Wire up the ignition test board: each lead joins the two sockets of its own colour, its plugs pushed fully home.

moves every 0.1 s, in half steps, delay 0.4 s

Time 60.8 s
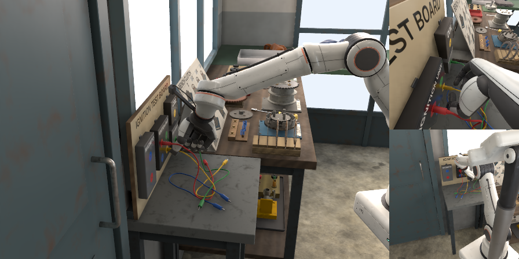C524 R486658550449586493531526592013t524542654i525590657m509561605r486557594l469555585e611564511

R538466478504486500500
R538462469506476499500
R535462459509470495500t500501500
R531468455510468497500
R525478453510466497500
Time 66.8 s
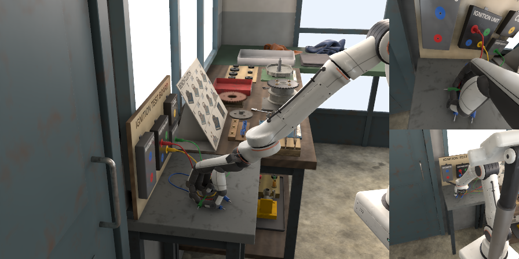C524 R506683511476594478427498569001t525548654i526580657m509561605r486557594l470555585e625555506

Rm500500495r500500496l501501496
Rm500500496r500500496l501501496
Rm500500496r500500496
Rm500500496r500501496l500501497
Rm500500496r500501496l500501497
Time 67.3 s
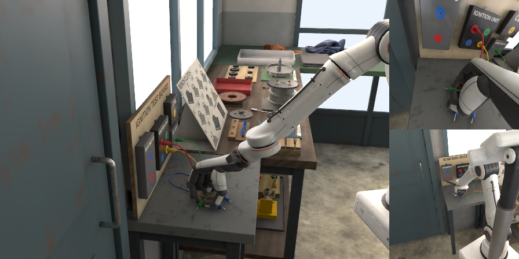C524 R506683511476594478427498569000t526549654i526577656m509561601r486557590l470556581e625555506

R501498502m500500496r499501496l500501497
R503490501m500500496r499501496l500501497
R503478501
R504462503t500505498i501496498m500502498r500502498l500501498
R508446507499504503500t500503499i501497499m500502500r500502500l500501500
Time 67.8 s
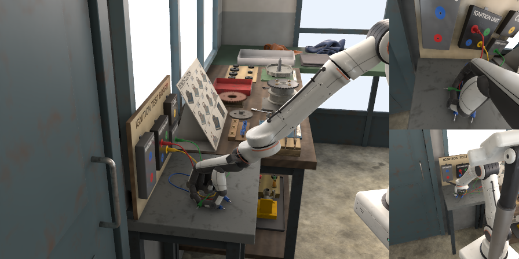C524 R506683511476594478427498569000t526549654i526577656m509562594r486558584l470557576e625555506

R515428512496512502500m500501502r500501501l501500502
R519416519494520501500i500497499m500500503r500500503l501499503
R523410526491528500500t500504498i500496498
R522414534490532498500t500505499r500501500
R518424538487534498500t500506498i501495497m500500499r499501498l500500499
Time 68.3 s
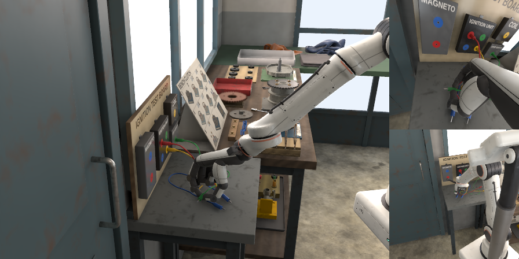C524 R507675512475594478428497570000t525549654i526578657m509563590r486559580l469559573e631552506

R512436541487536496500i501494497m500501498r499501497l500501498
R506446542487536496500t500506497m500501497r499501497l500501497
R500456543487534496500t500507497r500501498
R496468545487534496500i501494497
R490476546487534496500m500500499
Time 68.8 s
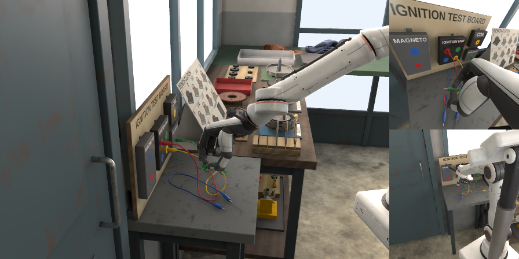C524 R511652520468592478449503586000t525550655i526578657m509563593r486560583l469558575e645548506

R483482545487534496500
R477490546487534496500
R472498546485534497500
R463504546485534497500
R454510546484534495500
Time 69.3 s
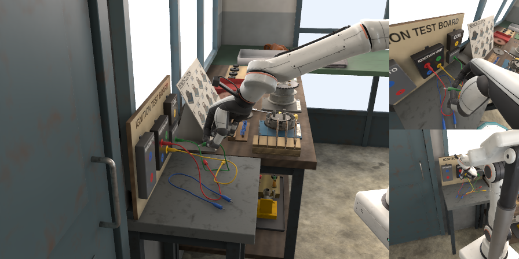C524 R510641532463590477480517597000t525550655i526578657m509564590r486561580l469559573e643548507

R449514540485530497500
R449514531488524499500
R456510523491518500500
R467504515
R483498507
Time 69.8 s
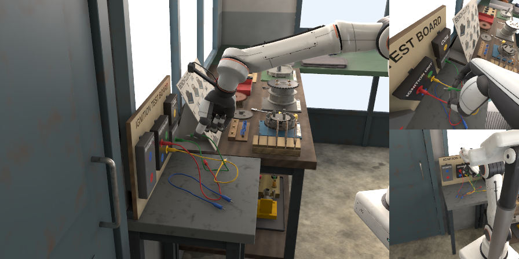C524 R500641544460588476514532594000t525550655i526578657m509564589r486561580l469559572e627554511

Rt500505498r500501499
R500498500i501495498
Rt500503499i501497499m500500501r500500501l501500501
Rm500499503r500499502l501499502
Rm500499504r500499503l501499503
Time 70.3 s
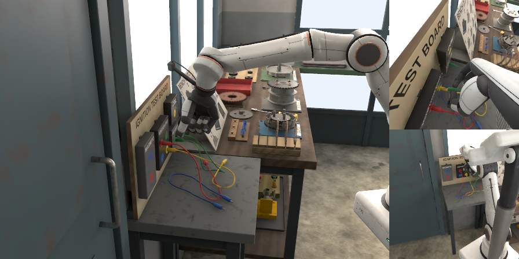C524 R489644550458587475526538589000t525550655i526578657m509564589r486561580l469559572e613562515

Rm500499504r500499503
hold
hold
R504498498
hold
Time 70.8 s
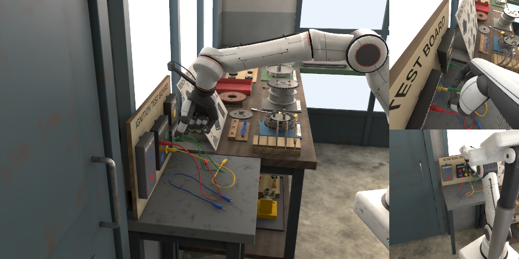C524 R489644550457587476526538589000t525550655i527578657m509563592r486560582l469558574e613563515

hold
R502498499m500500501r500499501l501499501
hold
R502498499500502500500
R497500499501508502500
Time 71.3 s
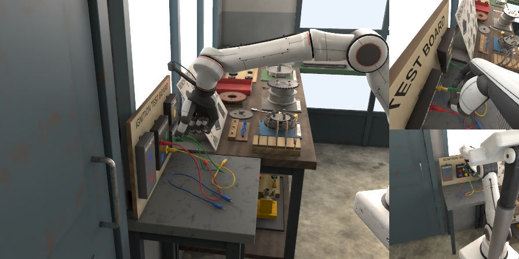C524 R489644550457587476526538589000t525550655i527578657m509563594r486559584l469558576e614562515

R493500499501514502500
R493502499499516503500
R494502501499514503500i500496498
R494500501501510502500t500504498m500500499r499501499l500501499
R491498500t500503498
R491498500
R494498501i501497498m500500501l501500501
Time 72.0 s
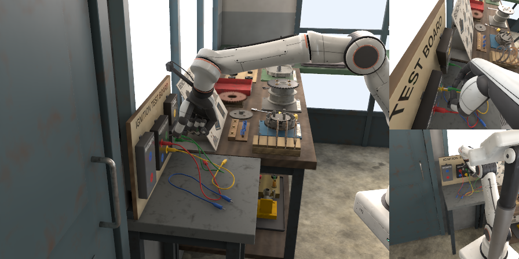C524 R488644550454587480533538587000t525550655i527578657m509563595r486559584l470557576e612564514

R496498502r500500501
R498498501
R500496500
R502494499
hold
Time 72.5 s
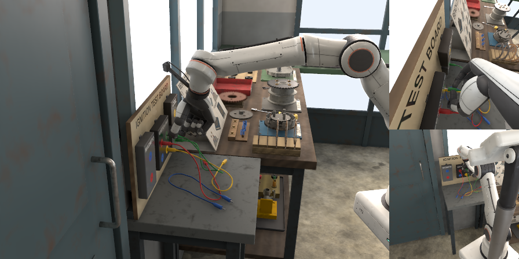C524 R485645550453586482537538585000t524549655i526578657m509563594r485560584l469558576e609566514

hold
hold
R502496499499502503500t501506498i501494498
R501496497500504504500t501509497i501492496m500500499r500500499l500500499
Rt501510496i501491495m500501497r500501497l500501498
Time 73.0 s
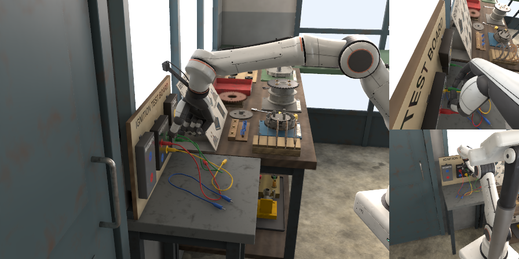C524 R485644550453586482536538585000t524549654i526578657m509563595r486560585l469558577e609566515

Rm500501496r500501496l500501497
R500498500m500501496l500501497
R497498499r500501497
R494498501t501510495i502490495
R494498501t501512494i502488494m500500499
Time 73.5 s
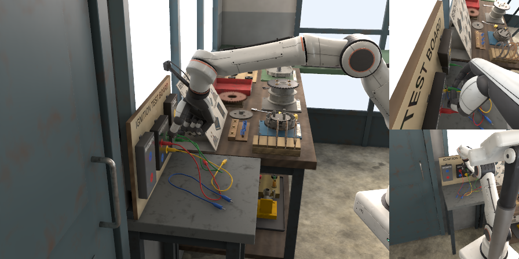C524 R484644550451585483537538584000t525550655i526578657m509563594r486560584l469558576e609566514

R496500500t502514493i503487493
R498498501t502516492i503485492
Rt503518491i504483490
Rt503519490i503482489
Ri504482490
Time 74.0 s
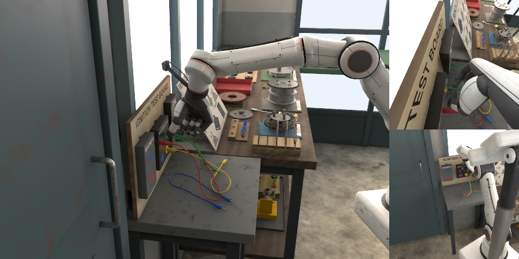C524 R483644550451585483537538585000t524551654i526577656m509564590r486561580l469559573e608566514

Rt503515493i503486493
R498498501t501505498i501495498
Rt500499500i500501500
Rt500498500i499501500
R502498499501500502500t500498500i499502500
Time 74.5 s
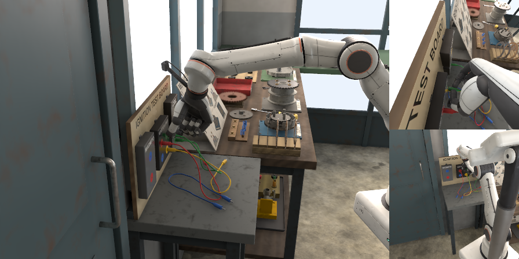C524 R483644550451585483537538585000t524551654i526577656m509564589r486561580l469559573e608567514

R510500497502496504500t500498500
R516502496503494505500t500497499i499502499
R521502498504494507500t501498500i500502499
R519502497505494506500t501501500i500503500m500500502r500499501l500499501
R512500498504496503500t500502500i499503500m500499508r500496504l501497504
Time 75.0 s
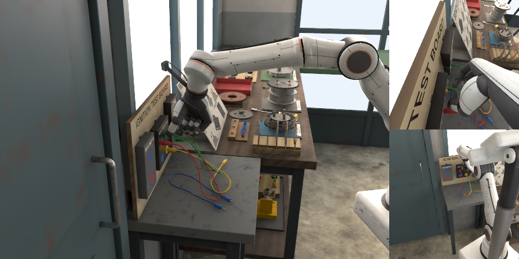C524 R483644550450585483537538585002t524549655i526579657m509564589r486561580l469559573e608567514

R505500497501498502500t500502500r500497509l501498508
Ri500502500m499500509r500500507l501500506
Rm499500503r500499504l501500504
Rt500503500i500498500m499499508r500499507l501499505
Rt500505500i500496500
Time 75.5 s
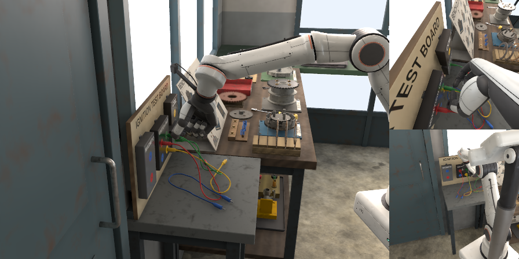C524 R486645549447583483530537588004t525548654i526583656m509563592r486559581l468558574e615561513

Ri500496500
Rt500504500i501495500
Rt500498500i501495500
Ri500495500
Ri500495500
